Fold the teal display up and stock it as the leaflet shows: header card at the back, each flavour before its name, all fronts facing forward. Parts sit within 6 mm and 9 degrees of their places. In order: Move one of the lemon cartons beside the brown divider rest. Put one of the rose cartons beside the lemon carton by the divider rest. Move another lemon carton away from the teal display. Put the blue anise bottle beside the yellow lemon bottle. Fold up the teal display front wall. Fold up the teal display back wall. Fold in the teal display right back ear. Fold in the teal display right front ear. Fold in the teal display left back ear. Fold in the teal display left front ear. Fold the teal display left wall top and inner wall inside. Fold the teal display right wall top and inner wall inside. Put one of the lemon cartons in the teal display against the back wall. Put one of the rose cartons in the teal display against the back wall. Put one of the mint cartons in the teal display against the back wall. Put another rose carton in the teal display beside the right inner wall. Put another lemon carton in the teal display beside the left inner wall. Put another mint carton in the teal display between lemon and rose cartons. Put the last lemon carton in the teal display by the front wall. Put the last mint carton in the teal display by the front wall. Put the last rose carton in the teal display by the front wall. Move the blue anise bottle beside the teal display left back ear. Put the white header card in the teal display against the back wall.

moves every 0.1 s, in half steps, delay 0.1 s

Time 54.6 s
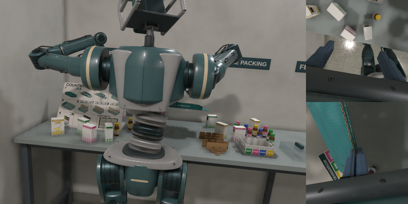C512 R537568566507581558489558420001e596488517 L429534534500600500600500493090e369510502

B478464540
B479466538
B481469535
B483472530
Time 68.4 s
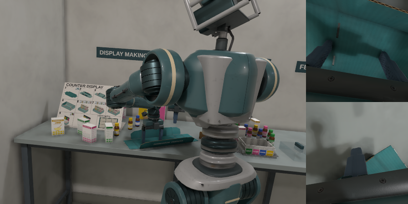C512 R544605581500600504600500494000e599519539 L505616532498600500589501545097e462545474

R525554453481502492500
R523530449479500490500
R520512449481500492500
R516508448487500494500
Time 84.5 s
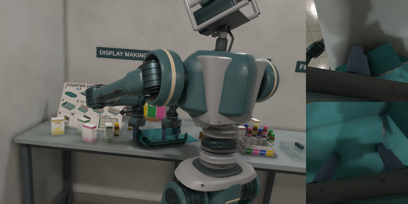C512 R533616543500600500590499544081e598525538 L482609521494600499539503592000e445542460

L533486507499560492500e504486511
L523488507501560493532e499484507
L505478504501556496500
L491474498500550497533
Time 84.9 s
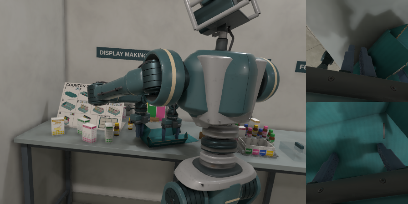C512 R533616543500600500590500544081e598525538 L488606523498600500573501568017e446539462

L485480495501540498500
L487492497500530500500
L493502499500518500500
L497508500
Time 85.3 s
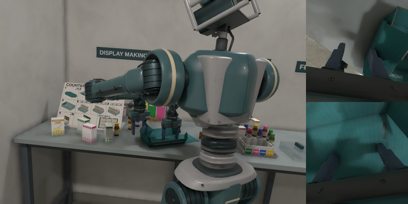C512 R533616543500600500590499544081e598525538 L486602522499600501589500545048e443537460

L500508500
hold
hold
R506484500500520500509
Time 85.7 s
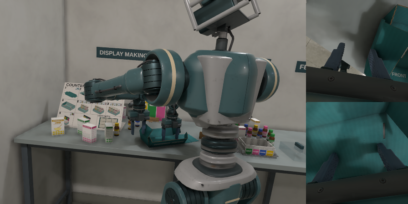C512 R533616543500600500590499544081e598525538 L485602522499600501591500540049e443537460

R509448502499538502529
R511422509497556503500
R516424509495568506500
R525444511493578508500e551470502
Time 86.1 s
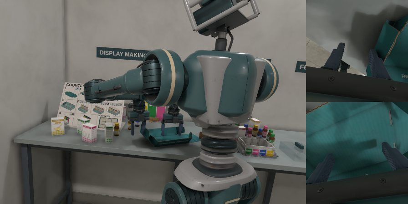C512 R534607544499600499598501521102e603520539 L485603522500600501591500540050e443537460

R528464513489586509500e554478499 Le502496501
R530478515487588510500
R532486515485588508500
R532490515484588507500
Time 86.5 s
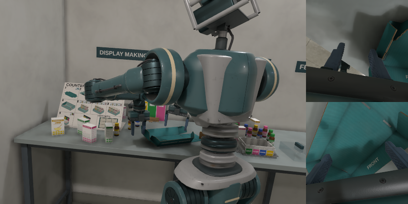C512 R540598546491599496592507462110e614515539 L485603522499600501591500541050e443536460

R534496513482584506500
R529498512483574504500
R522500511487558502500
R510500506492532501500
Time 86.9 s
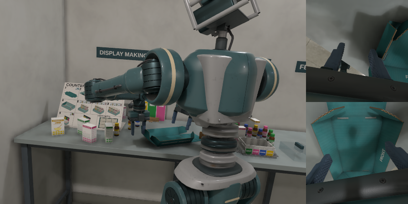C512 R547597549482598492554503416110e625516537 L485603522499600501591500541050e443536460

R503500503497512500500
R500500500
hold
hold
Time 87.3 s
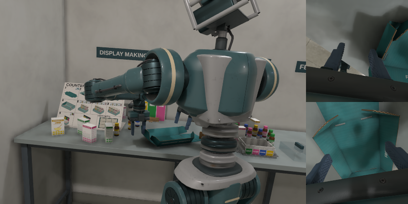C512 R548597550480598491541500409110e627516537 L485603522499600501591500541050e443536460

hold
hold
R500498497
hold
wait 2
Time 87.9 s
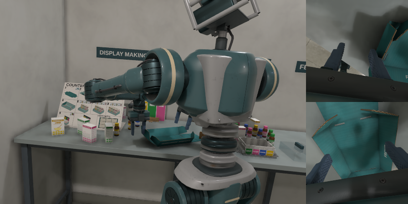C512 R548596550481598491541500409110e627516537 L485603522499600501591500541050e443536460

R522506511e514496496 Le499500502
R544512519e528496492
R554514523e536500489
R548514520e530506489
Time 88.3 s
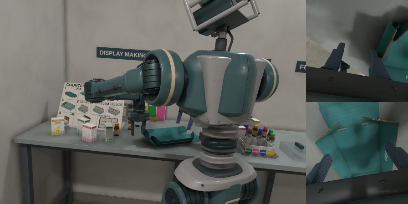C512 R553598552481598491541500409110e630515536 L485603522499600501591500541050e443536460

R534520516
R519524508500498500493
R509520502
R503512503500500500480
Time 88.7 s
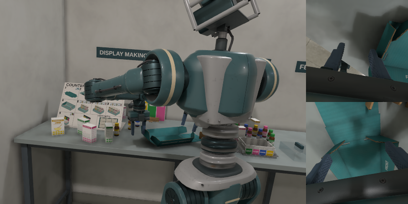C512 R560601555480598491542500409109e635517534 L485603522499600501591500541050e443536460

R500508500
R498508499500500500479
R500510497
R500512497498500499478
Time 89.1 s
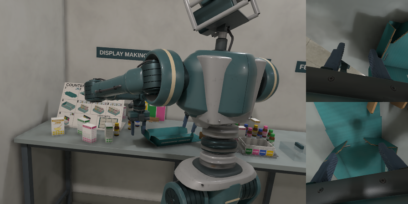C512 R560603555480598491542500409080e635518534 L485603522499600501591500541050e443536460

R501512498
R501512498500500500485
R501514498500500500500
R501512498
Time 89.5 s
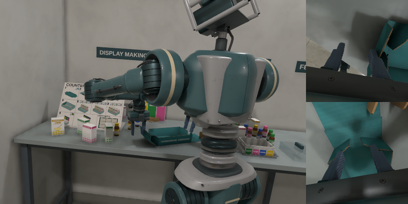C512 R560604555480598491542500409050e634518534 L485603522499600501591500541050e443536460

R501512498
hold
hold
R500512497
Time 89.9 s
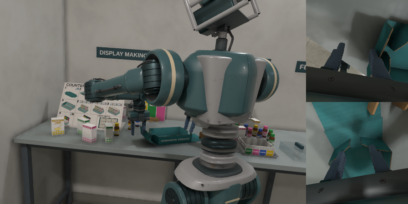C512 R561605555480598491542500409048e634519534 L485603522499600501591500541050e443536460

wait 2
R497488497500494497540 L489500498497478503460
R494466495503486497540 L477498490496456507460
R480462493510464498540 L468494485498442509460
R472474487514444499540 L465494483499436510462
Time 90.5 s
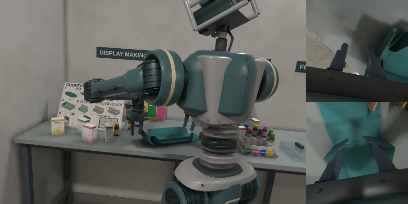C512 R560600555482598491548501412066e634517534 L482602521496600499581504558033e443536460

R465486486515430497533 L463496484498432511500
R466496487515424495509 L463496484498432511500
R465504486515420492500e451492514 L463494484501432511500
R468512485514420493500e447496513 L463494484502434513500
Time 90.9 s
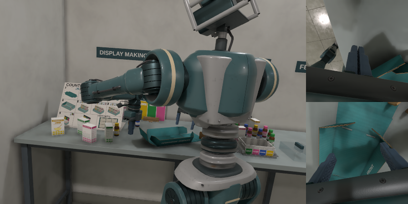C512 R553598552489599495585507448088e628516537 L475601517490599496543508590000e441537457

R469518487512420492500e446500511 L466496484504438514500
R474526488511420491500 L472496487504448511500e492496491
R477536490507424492500 L482498493502468507500
R484548491504430495493
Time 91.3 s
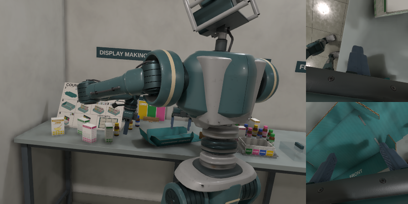C512 R546602549497600499600503505088e617515539 L468600514484598493503507600000e439537454

R491558495503446497500
R494556498501462498500
R498550499500480500500
R501544498500492500500
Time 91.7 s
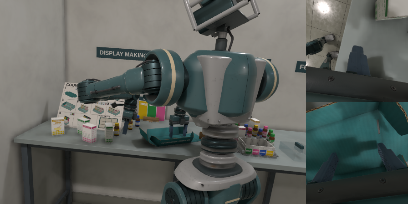C512 R544614548500600499592500539081e610521539 L468600514483598493501507600000e439536454

R500526500502498501500
R497516497
R481516492 L500502503
R462514483
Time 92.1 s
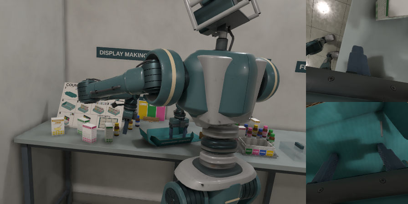C512 R544616548500600501591500541081e608523539 L468600514483598493501507600000e439536454

R450516476
R450516473
R450514473
R454514474
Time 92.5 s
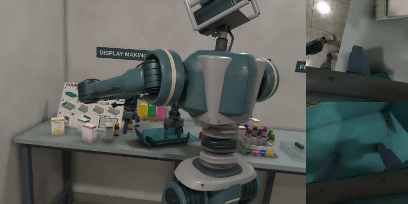C512 R535616544500600501591500541082e601525539 L468600514483598493501507600000e439536454

R469514481
R485514490
hold
hold
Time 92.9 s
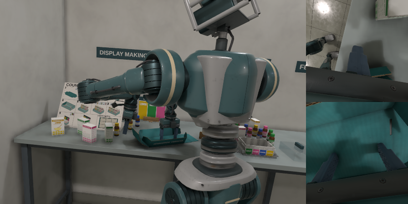C512 R530616542500600501591500541082e596526538 L468600514483598493501507600000e439536454

hold
R498516496498500499500 L525510516505500488500
L549524529508500481500
R498518496 L542540525507500485500
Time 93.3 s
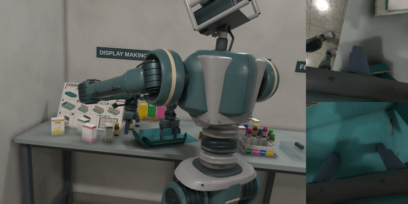C512 R530616542500600501591499541080e596526538 L471601516488599495502505600000e439537454

L516550511502500494500
L502552501
L503546503500504500500
L525528514500520497500
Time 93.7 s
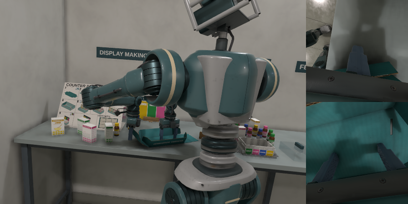C512 R530616542500600500591500541080e595526538 L475611518493600497502503600000e442542455

L546506523498538496500e522498532
L546484523498554496500e517484533
L533470517500564494500
L525470514501566493500
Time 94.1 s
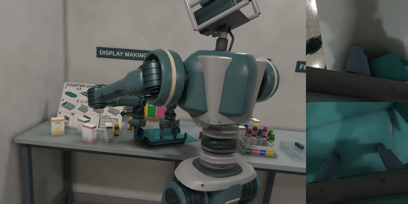C512 R530616542500600500591500541080e595526538 L483611522494600498532504595000e446543460

L525476514501562493515
L521482513501558496500
L513484509501556496530
L499480502501552496500
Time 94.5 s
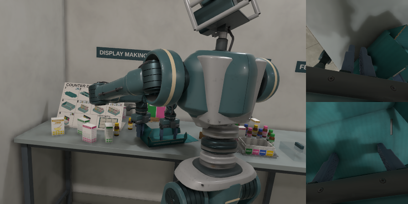C512 R530616542500600500591500541080e596526538 L488606524498600500570502571016e447540463

L490476497500548497530
L491482498501540498500e488480495
L494492500500530500500
L497504500498518499500
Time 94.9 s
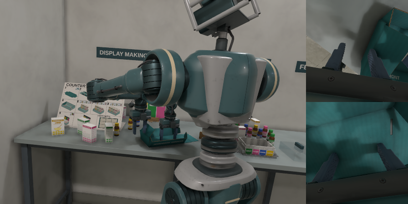C512 R530616542500600500591500541080e596526538 L487601524499600501589500545050e445537462

L500510503
L502510501
hold
hold
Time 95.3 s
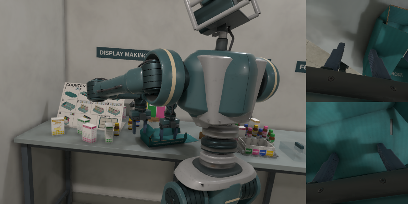C512 R530616542500600500591500541080e595526538 L487602524500600501592500540050e445536462

R506488500500514500509
R510458503500528500500
R512430510499542502500
R518424510496552505520
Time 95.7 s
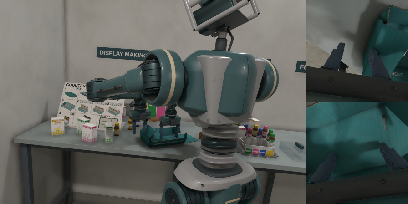C512 R531611542500600501596500529089e597524539 L487602524500600500592499540050e445536462

R525440514493562508500
R531460516492570509500e553472503
R534476516491574508500e551482499
R532482515489576507500
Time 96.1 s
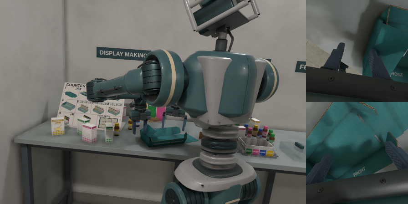C512 R537600545494600497598506483109e608516540 L487602524500600501592499540050e445536462

R532488515488576508500
R532494515486574507500
R530494515485574505500
R528496513483572504500
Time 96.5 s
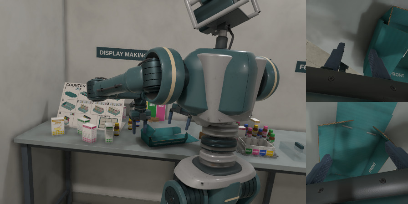C512 R544597548486599494574506434109e619516538 L487602524500600501592500540050e445535462

R525500511486560504500
R518500510489546501500
R509500505494526500500
hold
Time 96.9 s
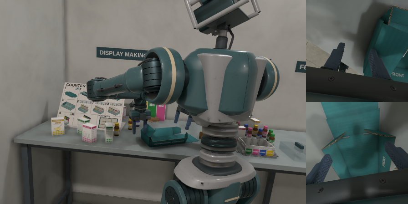C512 R548596550481598491542500409109e627517537 L487602524500600501592500540050e445535462

hold
hold
R507512504
R515522505
R515528505
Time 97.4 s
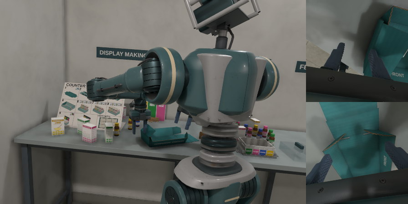C512 R549597550481598492541500409109e627517537 L487602524500600501592500540050e445535462

R509526502500500500489
R503520503
R500512503500500500478
R500508500
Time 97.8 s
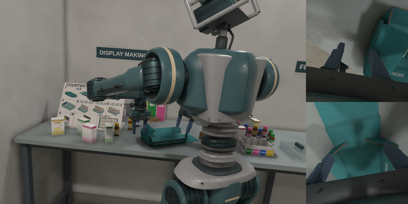C512 R551602551481598492541500409098e628519536 L487602524500600501592500540050e445535462

R501508498500500500481
R501510498
R500512500498500499482
R500512500
